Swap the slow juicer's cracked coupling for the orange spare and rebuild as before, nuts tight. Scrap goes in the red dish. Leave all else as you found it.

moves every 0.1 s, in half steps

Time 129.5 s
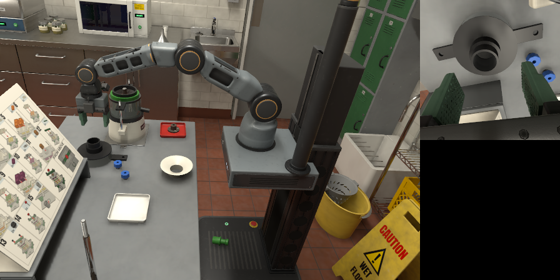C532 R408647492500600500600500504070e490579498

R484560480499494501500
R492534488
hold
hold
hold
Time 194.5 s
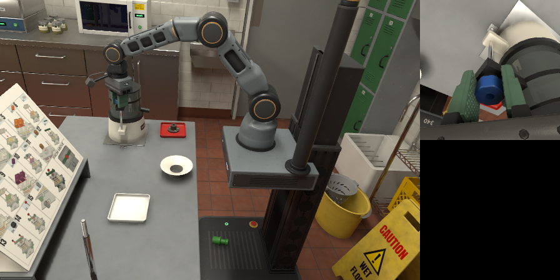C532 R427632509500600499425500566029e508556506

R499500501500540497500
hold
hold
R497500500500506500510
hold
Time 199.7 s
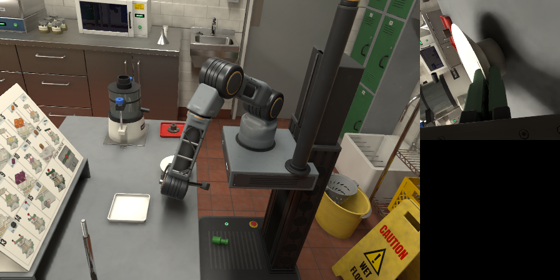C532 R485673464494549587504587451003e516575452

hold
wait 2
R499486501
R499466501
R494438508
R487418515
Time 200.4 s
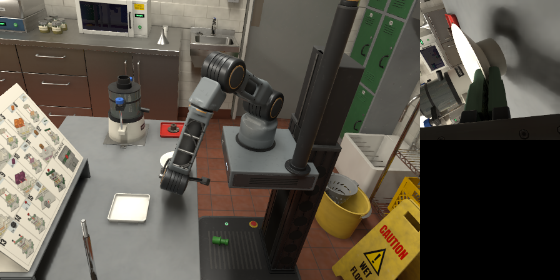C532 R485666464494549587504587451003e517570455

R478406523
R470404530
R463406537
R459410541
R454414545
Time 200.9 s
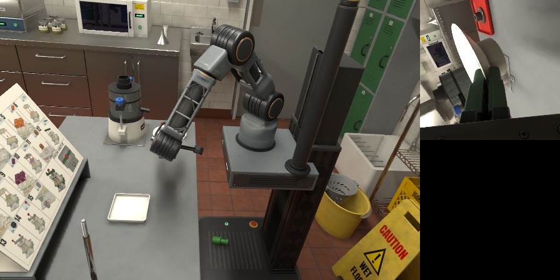C532 R476641473494549587504587451003e522555469

R451420548
R448424553
R445426556
R442430559
R438434560
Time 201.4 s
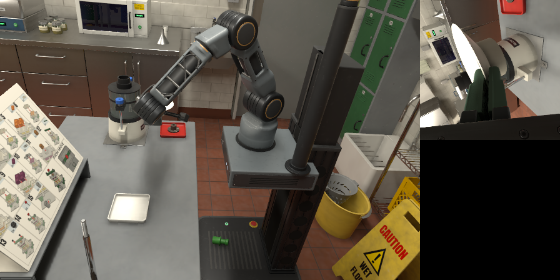C532 R463621487494549587503587451003e524549481

R438442563
R435448565
R432454568
R429458571500498500500
R428466572
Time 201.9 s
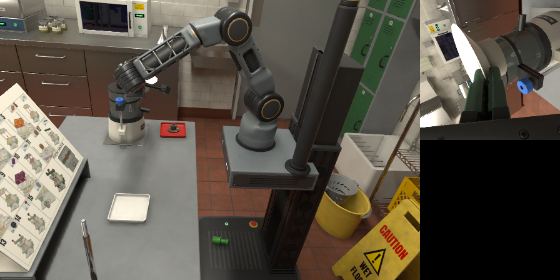C532 R446607505495549587504587451003e521549489

R426474573
R428486572
R432494568
R447500552
R465506533
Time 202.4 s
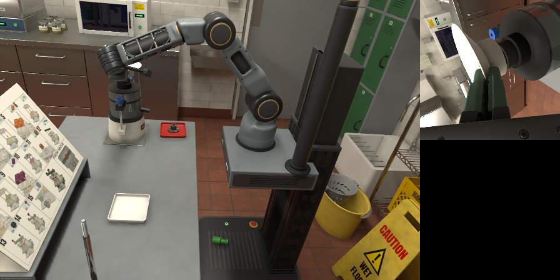C532 R429603523495549587504587452003e511554494

R482506513
hold
R500500500
R501500499499500501500
hold
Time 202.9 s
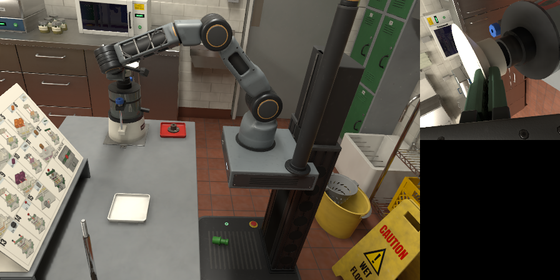C532 R426604525494549587504587451003e509555495

R500502500
R499508501
R499514501
R499520501
R500522500
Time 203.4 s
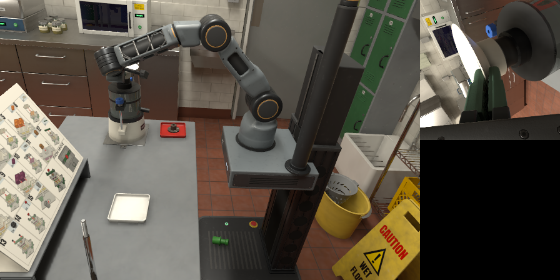C532 R426606526494549587503587451003e508556495

R501522499
R501520499
R500520500
R500518500
R500510500
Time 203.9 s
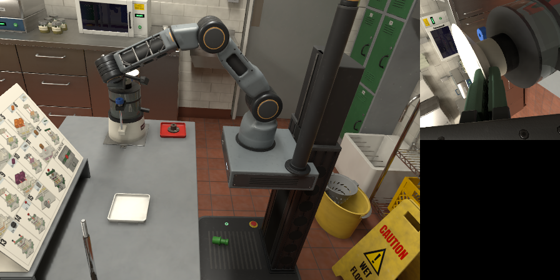C532 R426612526494549587503587451003e507557495

hold
hold
R501504501500500500519
R500502500
hold
hold
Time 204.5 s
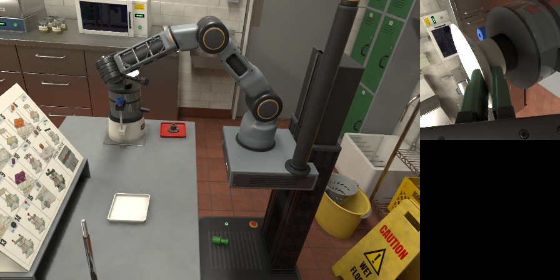C532 R426612525494548587503588452014e507558494

hold
hold
R501500501499500499504
hold
R502494493
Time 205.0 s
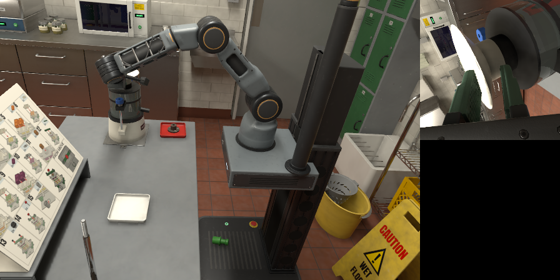C532 R426612526494549587504587451026e507557495

R501488477
R501480463
R503474456
R510484458499500501524
R525506466494500500500
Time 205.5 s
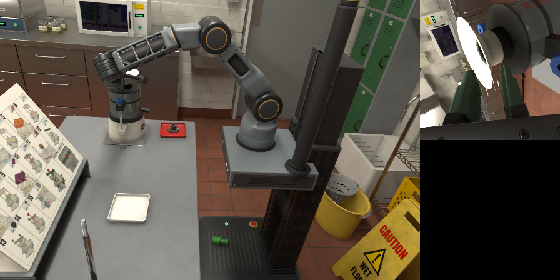C532 R427608517494549587503587451026e509557491

R544536473482500498500
R565560479462502497500
R578578485448502496500
R581582491445502496500
R579586498442500496500
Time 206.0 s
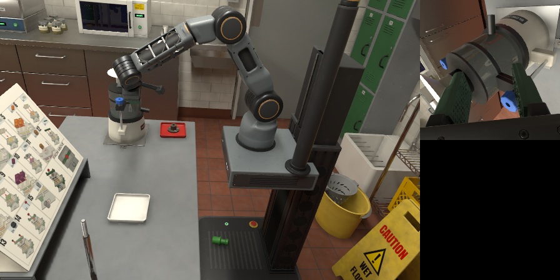C532 R444624512495575566505566425050e520548495

R576584506442500496500
R576582514442502496500
R574580519441502495500
R570576525445500496500
R565574532448500496500
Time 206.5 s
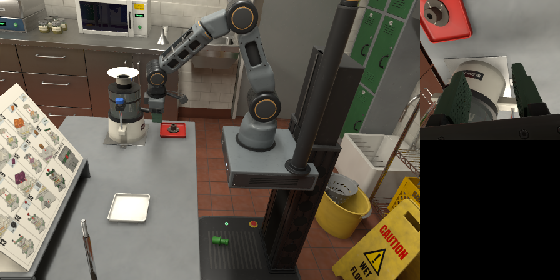C532 R464646515499598519507519402050e529543504

R551560532460500498500
R536542527477500499500
R521524516
R508510506499500499500
R501502501
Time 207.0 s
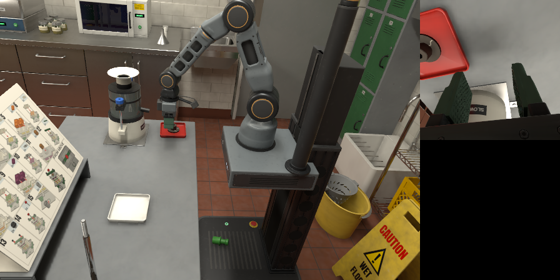C532 R472656521500600500507500400050e528543510

hold
hold
R508488500500500494500
R517474501500500489500
R532464503502500479500
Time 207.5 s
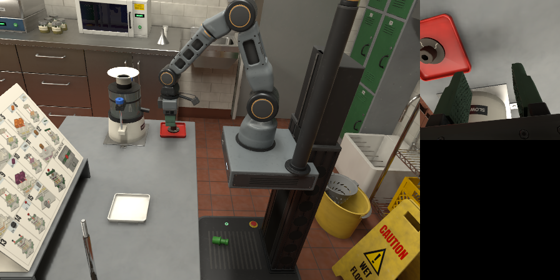C532 R475653521505600500507500400050e529543509

R547460503501500469500
R555458504503500465500
R555460504503500465500
R544468503502498473500
R532478503501498483500
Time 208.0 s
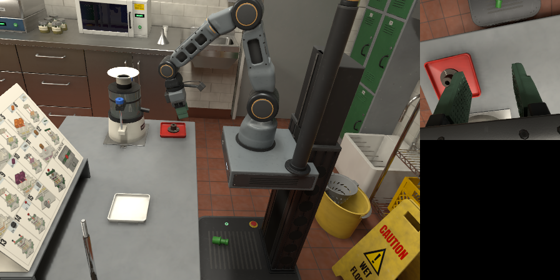C532 R487643522532595502507500400050e534541508

R518488502500500492500
hold
R500500500
hold
R501500501500500500540
R508504514500498500540
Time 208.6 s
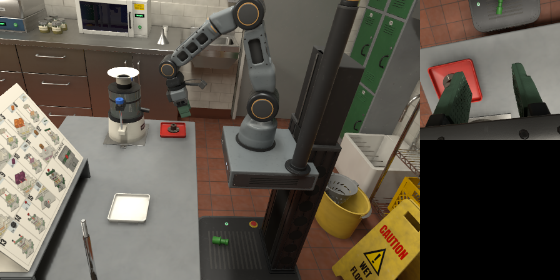C532 R489642523534594502507500400050e535540508

R514508533499494501540
R525510556500484503540
R531514575500474506535
R536516581500466506500
R535516582501462504500
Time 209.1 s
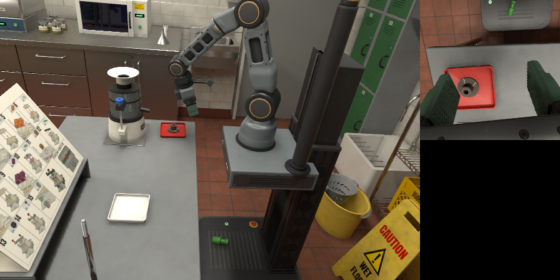C532 R496645538530595507524499403086e538540512

R535516582501460504500
R534516581503460503500
R534514581503460503500
R535516582503460500500
R535516582503460500500
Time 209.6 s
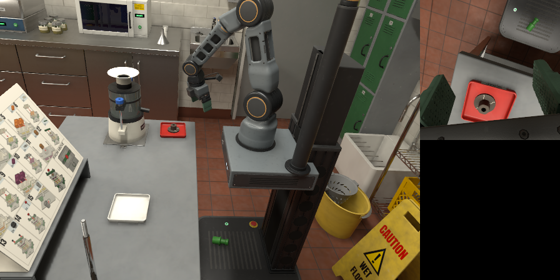C532 R505649559524595518557501418094e540540517

R533516583503460500500
R535514582506460500500
R535514582507460499500
R534514581507460496500
R532516582507460496500
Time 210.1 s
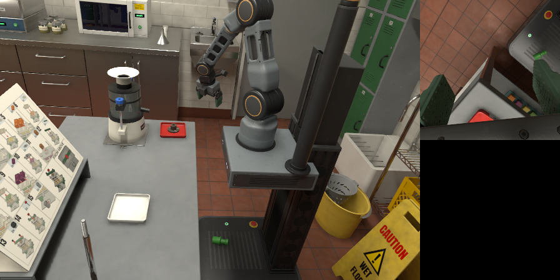C532 R515653581517594529582502443094e541542525

R533516583507460496500
R535514582507462496500
R535514585509464495500
R533514583507468493500
R527512568504480496500
